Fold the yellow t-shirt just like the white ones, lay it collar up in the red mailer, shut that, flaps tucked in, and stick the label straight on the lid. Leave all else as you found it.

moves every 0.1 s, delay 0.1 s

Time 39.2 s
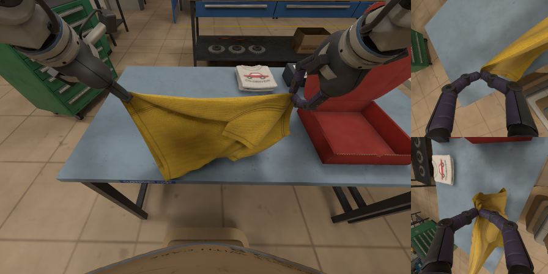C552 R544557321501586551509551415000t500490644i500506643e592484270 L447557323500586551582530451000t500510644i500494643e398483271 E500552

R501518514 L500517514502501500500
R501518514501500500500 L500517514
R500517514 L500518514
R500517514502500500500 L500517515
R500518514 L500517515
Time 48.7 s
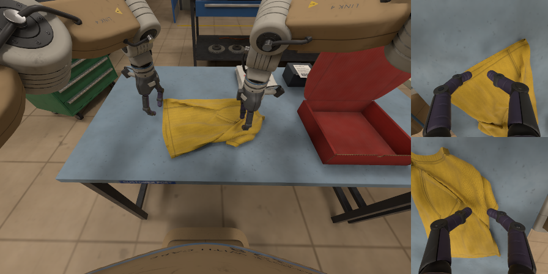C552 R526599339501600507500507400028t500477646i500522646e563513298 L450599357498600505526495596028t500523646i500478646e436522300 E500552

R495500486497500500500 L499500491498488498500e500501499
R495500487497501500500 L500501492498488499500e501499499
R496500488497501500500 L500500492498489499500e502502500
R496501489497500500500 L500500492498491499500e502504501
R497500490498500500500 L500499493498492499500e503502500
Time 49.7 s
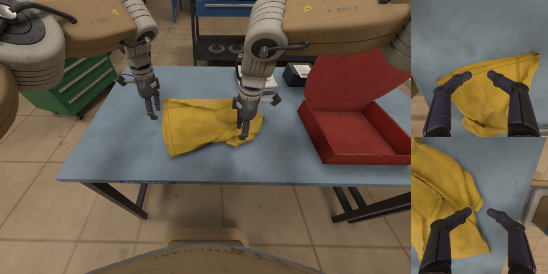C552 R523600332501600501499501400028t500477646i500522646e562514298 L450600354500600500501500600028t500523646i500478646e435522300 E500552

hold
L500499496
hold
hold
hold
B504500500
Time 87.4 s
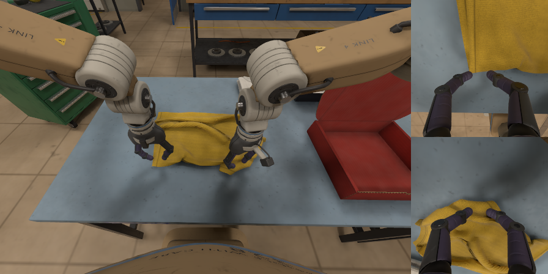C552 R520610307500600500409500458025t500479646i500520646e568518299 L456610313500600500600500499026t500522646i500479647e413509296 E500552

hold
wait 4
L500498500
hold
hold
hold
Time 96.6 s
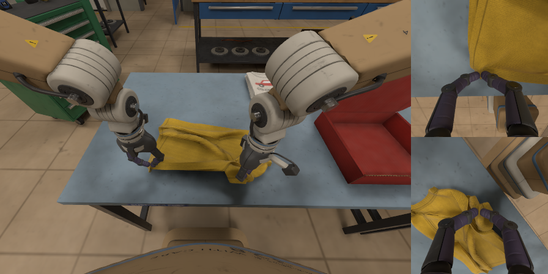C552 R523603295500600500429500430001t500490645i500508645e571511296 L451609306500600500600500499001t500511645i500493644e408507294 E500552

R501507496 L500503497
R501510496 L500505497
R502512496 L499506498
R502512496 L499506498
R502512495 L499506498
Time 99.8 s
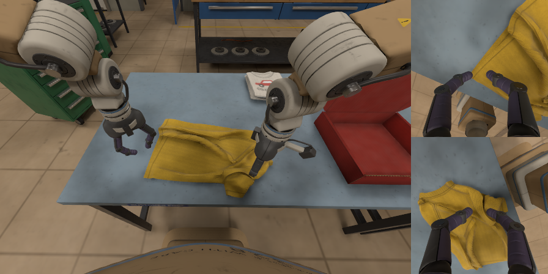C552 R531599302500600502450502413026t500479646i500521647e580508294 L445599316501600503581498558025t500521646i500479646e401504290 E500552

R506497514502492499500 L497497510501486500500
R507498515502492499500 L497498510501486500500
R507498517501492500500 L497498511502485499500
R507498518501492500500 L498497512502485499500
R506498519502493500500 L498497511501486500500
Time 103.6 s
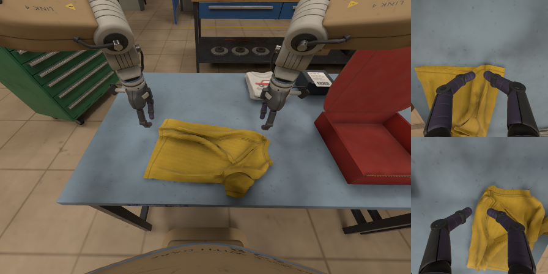C552 R545601341500600505486505401028t500478646i500522647e577512296 L447602346500600504508496600014t500515645i500485645e419515299 E500552

R503510492497508500500 L509511505498504500500
R502512493498509500500 L506512503498504500500t500504501
R501513494498509500500 L504512501498504500500
R500513496498507500500 L502512500
R500514498498505500500 L500513499500501500500
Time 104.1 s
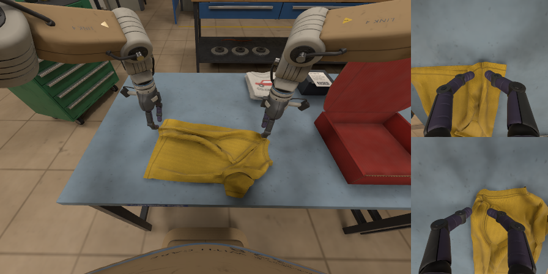C552 R546609338500600501471501404028t500478646i500522647e578517297 L451610348500600500514500599019t500519646i500483647e426521300 E500552

R500514499 L499512499
R500515498500501500500 L499512498
R500514498 L499510498
R500512498 L500508498
R500507499 L500504498
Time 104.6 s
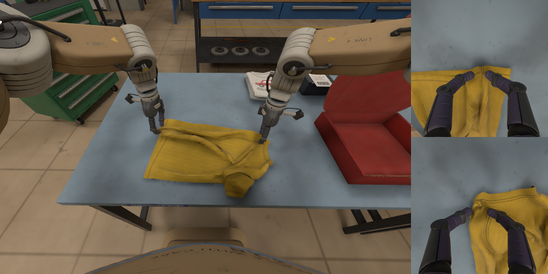C552 R546617338500600500468500405028t500478646i500522647e577523299 L451616349500600500515500599019t500519646i500483647e427526301 E500552

hold
L499499498
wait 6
Rt500503499i500496499
Rt500510497i500487496 L499499498
Rt500517493i500475490
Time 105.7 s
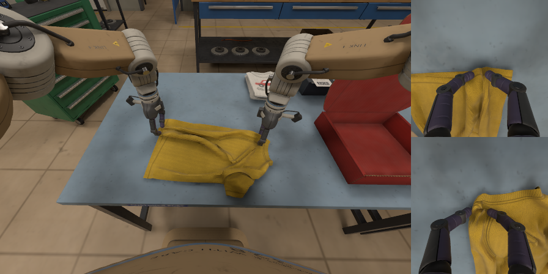C552 R546617338500600500468500405025t500479646i500520646e577523299 L450617349500600500515500599019t500519646i500483647e427526301 E500552

Rt500522490i500468484
Rt500518492i500475487 L500499498i500501500
R500498498t500513495i500482492 Lt500494498i500509497
Rt500511497i500485494 Lt500488496i500517493
Rt500509497i500487495 Lt500485494i500521491
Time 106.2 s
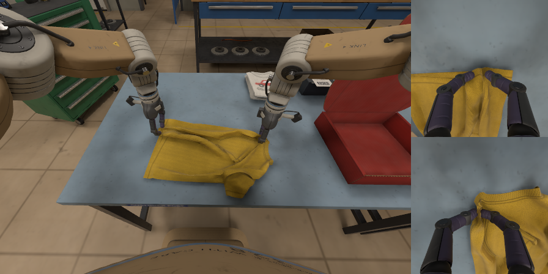C552 R546617338500600500469500405001t500490643i500507642e577523299 L450617349500600500515500599012t500516645i500487645e427526301 E500552

Rt500511496i500485493 Lt500487494i500519491
Rt500518491i500476486 Lt500483492i500523487
Rt500519490i500474485 Lt500482491i500524486
Li500524486
Lt500482491i500525486
Ri500474485 Li500525485
Rt500519490
Lt500481490i500526484
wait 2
Ri500473485
R500497499 L499497498
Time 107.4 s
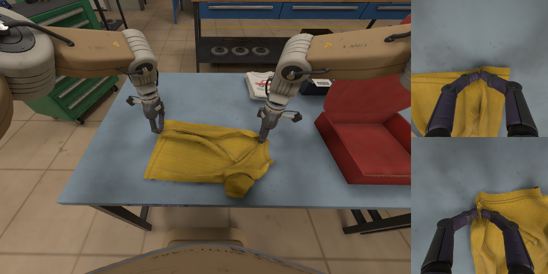C552 R546617338500600500469500405000t500491644i500507643e577523299 L450617349500600500515500599000t500509644i500494643e427526301 E500552

R499494499 L499493498
R499491499 L499489498
R499489498i500473484 L499486497
R499488498 L499485497
R499487499 L498484497
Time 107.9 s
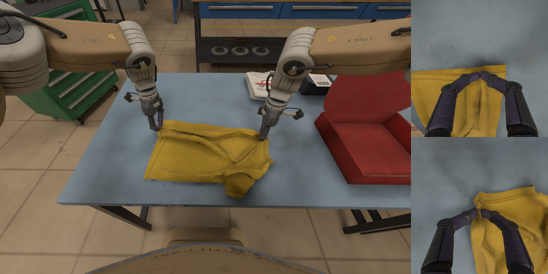C552 R546613338500600500468500405000t500490644i500507643e577521298 L450611348500600500515500599000t500509644i500494643e426522301 E500552

R499486499 L498483496
R499486498 L498482496
R499485498 L498481495
R499485498501498500500 L499480495
R499486498502496500500 L499480495501499500500
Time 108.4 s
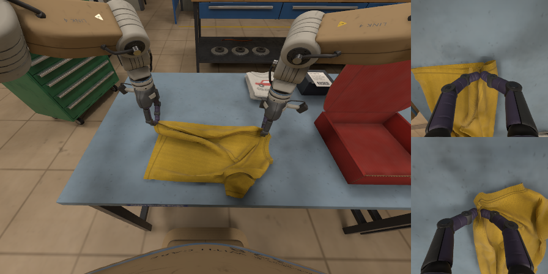C552 R546606338500600500470500405000t500490644i500507643e578516297 L450602347500600500515500599000t500509644i500494643e424516299 E500552

R499486498502495500500 L499479494502498500500
R499486497502494500500 L498479493503498500500
R498486497503494499500 L498479493503498500500
R498486496503494499500 L498479493503498500500
R499487496503495500500e501489495 L499481492502498499500
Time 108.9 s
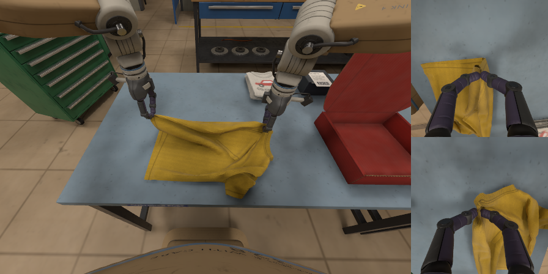C552 R545598337501600506481506402000t500490644i500507643e579511295 L449590345500600507511493599000t500509644i500494643e418508296 E500552

R500488496503495500500e502490495 L499481492502498499500
R499488496503495500500 L498481492502498500500
R499489496502495500500 L499482492502498500500e497487493
R499490496502495499500 L499483492502498500500
R499491496502496499500 L499485492502498500500
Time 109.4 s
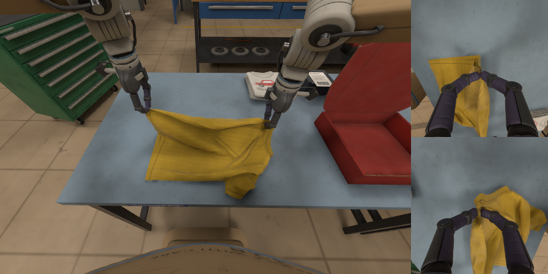C552 R545594336500599510489510401000t500490644i500507643e581506292 L449582341501599510507490599000t500509644i500494643e414501292 E500552

R499492496502496500500 L499486492502498500500
R499493496502496500500 L499487493502498500500
R499493496502497500500 L499488493502499500500
R500494497501498500500 L499490494501499500500e500492495
hold
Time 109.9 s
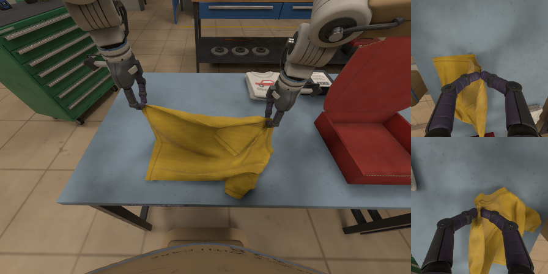C552 R544591335500599514495514401000t500490644i500507643e583504291 L448576339500599514504486599000t500509644i500494643e411497289 E500552

hold
hold
hold
hold
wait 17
R499494496501500500500 L499494496501500499500
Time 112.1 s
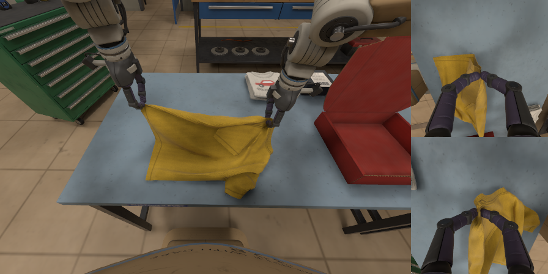C552 R544591335500599513496513401000t500490644i500507643e583504291 L448576338500599514504486599000t500509644i500494643e411497289 E500552

R499490494502499500500 L498490493502500498500
R499488492502499500500 L497487492502500498500
R499487492502500500500 L497487492502500498500
R500486492502500500500 L498486492502500497500
R500485492503499500500 L498485491502500497500
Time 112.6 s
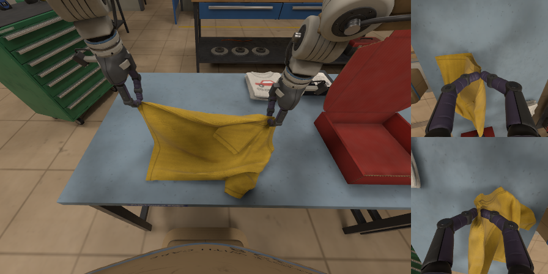C552 R544586332500599517496517401000t500490644i500507643e586501288 L447570336504598517503483598000t500509644i500494643e405494285 E500552

R499484492503500500500 L497484490502500497500e489492488
R499484491502500499500 L496483490503500496500e489489485
R499483490503499499500 L497483489503500496500e488491486
R498482490503499500500 L497482489503499496500
R499482490503500500500 L497481489503499496500
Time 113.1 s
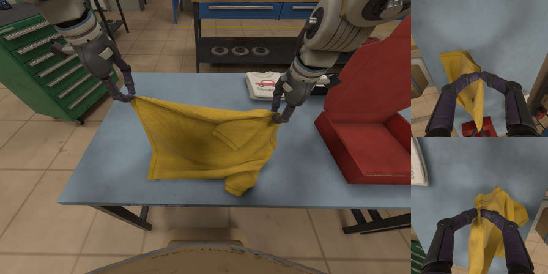C552 R543577328500597523498523403000t500490644i500507643e588495283 L446562331510597523502477597000t500509644i500494643e397489277 E500552

R500481489503500500500e501485487 L496480489503500496500
R499480488503499500500e499482484 L496480488503500496500
R499480488503499500500e500485486 L497480487503500496500
R499480488503500500500 L497480487503500496500
R499480489504500500500 L497479488503500496500
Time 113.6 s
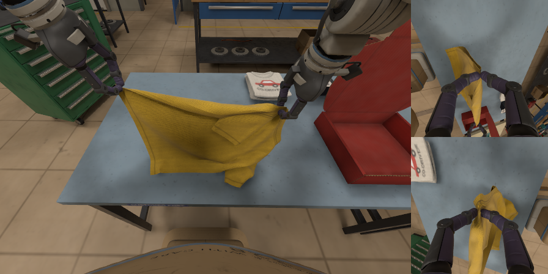C552 R543566322500596529498529404000t500490644i500507643e589487275 L444550325518594529499470596000t500509644i500494643e389487269 E500552

R499479488504499499500 L497478487503500496500
R499479488503499499500 L497478486504500496500
R499479488504499500500 L498478486504500496500
R499479488504500500500 L498479487503500496500
R499479488504500500500 L498479487504500496500
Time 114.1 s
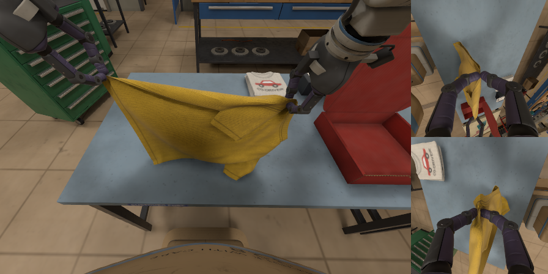C552 R542555316500593537499537407000t500490644i500507643e591482268 L443539318526590536496464593000t500509644i500494643e382487261 E500552

R499479488504500500500 L498479487505500496500
R500480488504500500500 L498479487505500496500
R499480488505500500500 L498480487504500497500
R499481488505500500500 L498480488504500497500
R499482489504500500500e499492484 L498480488504500497500
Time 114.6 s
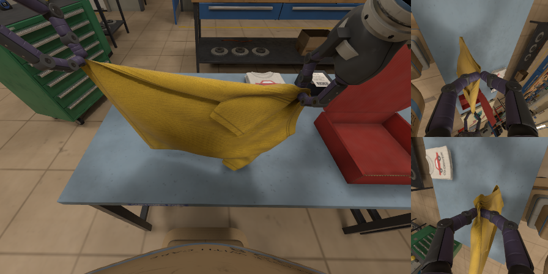C552 R541546311500590544499544410000t500490644i500507643e592478260 L441529313531585543494457590000t500509644i500494643e376488253 E500552

R499482490504500500500 L498482488504500497500
R500482490504500500500 L499482488504500497500
R500483490504500500500 L499483489504500497500
R500484490504500500500 L499484490504500498500
R499485491503500500500 L499484490503500498500
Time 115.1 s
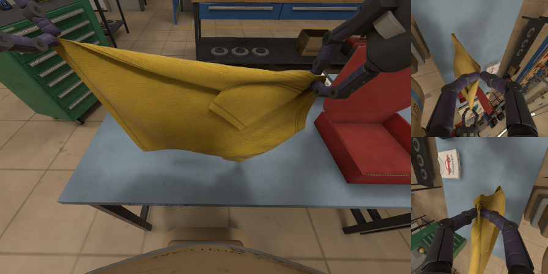C552 R541536306500586551499551414000t500490644i500507643e592474252 L440520307536579550491450586000t500509644i500494643e373488247 E500552

R499486491503500500500 L500485491503500497500
R500487492503500500500 L500486491503500498500
R500488492503500500500 L499487491503500498500
R500488493503500500500 L500488492503500498500
R500490493 L500489493502500498500
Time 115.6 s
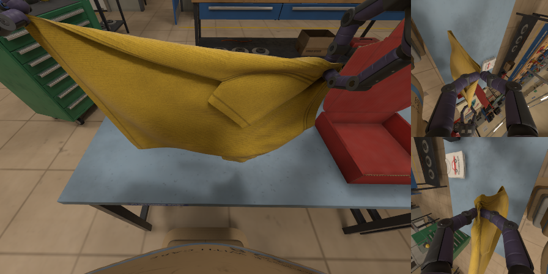C552 R540529302500583556499556417000t500490644i500507643e592473247 L440512303540574554488445583000t500509644i500494643e371489243 E500552

R500494495501500500500 L500493495501500499500
R501497498 L501497498501500500500
L501499499
hold
hold
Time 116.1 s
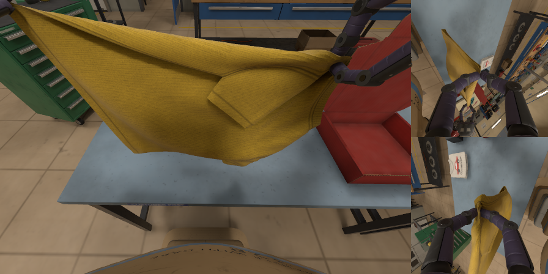C552 R540527301500582557500557418000t500490644i500507643e592472246 L440511302540573555488444582000t500509644i500494643e371489243 E500552

hold
L501498499
L502498499
hold
L501499499
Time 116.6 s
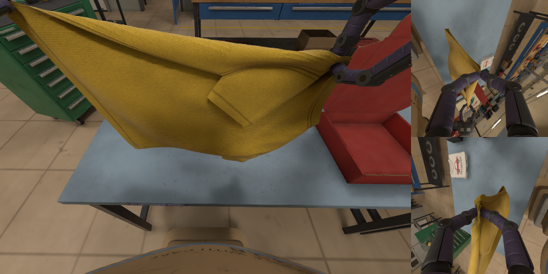C552 R540527301500582557500557418000t500490644i500507643e592472246 L440510302540573555488444582000t500509644i500494643e371489243 E500552

R501499499
hold
hold
hold
hold
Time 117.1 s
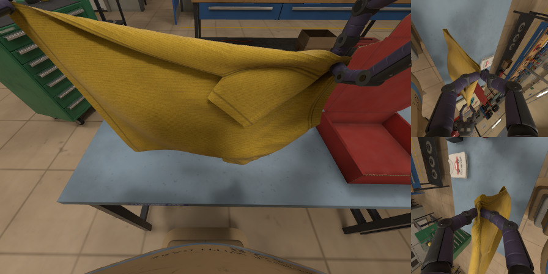C552 R540527301500582557500557418000t500490644i500507643e592473246 L440510302540573555488444582000t500509644i500494643e371489243 E500552

hold
hold
hold
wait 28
R501498499
R501497499500500501500 L500497499500500499500
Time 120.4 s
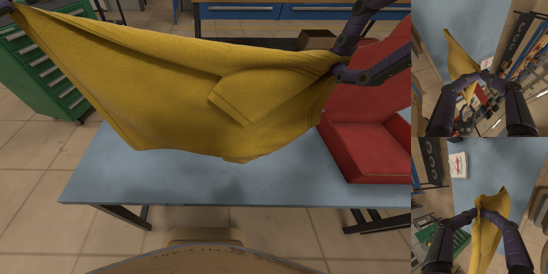C552 R540527301500582557500557418000t500490644i500507643e592473246 L440510302540573555488444582000t500509644i500494643e371489243 E500552

R502496499500500502500 L500495499500501497500
R502494499501499503500 L500494498500501496500
R502493498501499503500 L499494498501501496500
R502494498500499503500 L499494499501501496500
R502495499500499503500 L500494499500501497500
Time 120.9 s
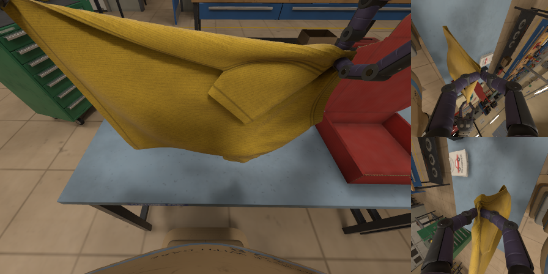C552 R541525301496582557498557418000t500490644i500507643e595474245 L439508302545570555486445582000t500509644i500494643e369492243 E500552

hold
R501498499
hold
Lt500481490
hold
Li500527484 B494500500
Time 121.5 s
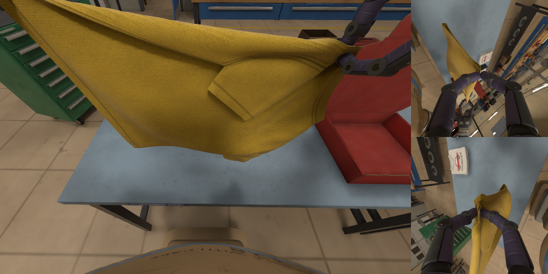C552 R541524301494582557497557418000t500490644i500507643e596474245 L439507302547569554485445582000t500509644i500494643e369492243 E500552

B481500500
B468500500
Lt500480489 B460500500
Li500527483 B461501500
B472501500
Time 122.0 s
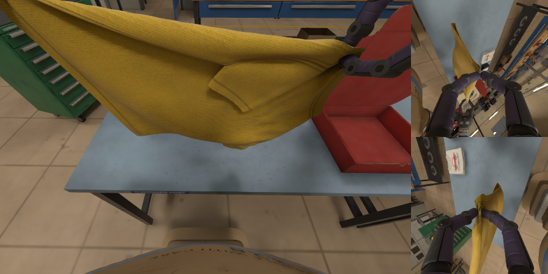C551 R541524301494581558497558418000t500490644i500507643e596474246 L439507301547569555485445582000t500509644i500495644e368492244 E500552

B486500500
hold
hold
hold
hold
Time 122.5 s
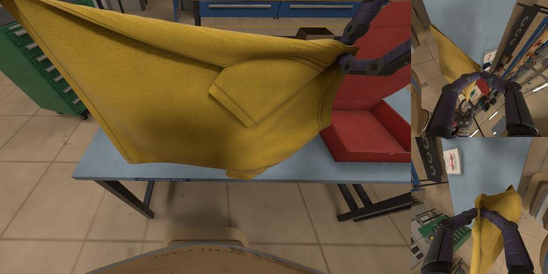C552 R541524302494582557497557418000t500490644i500507643e596474245 L439508302547570554485446583000t500509644i500495644e369492242 E500552

hold
hold
hold
hold
hold
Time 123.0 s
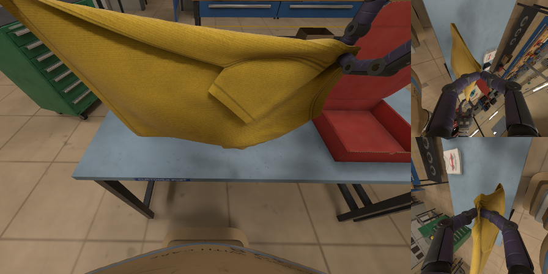C552 R541524301494582557497557418000t500490644i500507643e596474245 L439507302547569554485445582000t500509644i500495644e369492243 E500552

hold
hold
hold
hold
hold
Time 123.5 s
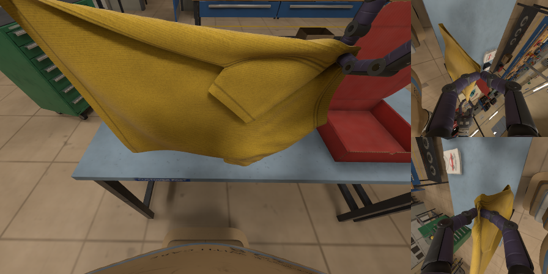C552 R541524301494582557497557418000t500490644i500507643e596474245 L439507302547569554485445582000t500509644i500495644e369492243 E500552

hold
hold
hold
hold
hold
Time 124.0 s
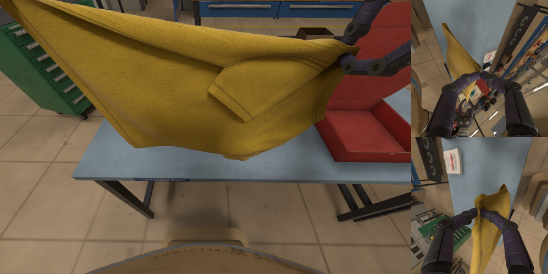C552 R541524301494582557497557418000t500490644i500507643e596474245 L439507302547569554485445582000t500509644i500495644e369492243 E500552

hold
hold
hold
hold
hold
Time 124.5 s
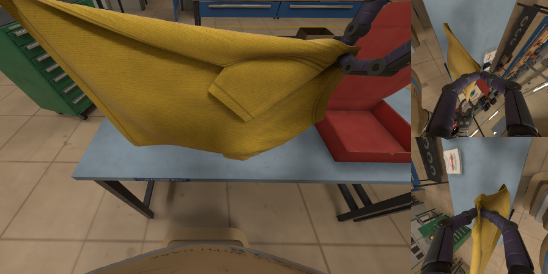C552 R541524301494582557497557418000t500490644i500507643e596474245 L439507302547569554485445582000t500509644i500495644e369492243 E500552

hold
hold
hold
hold
hold
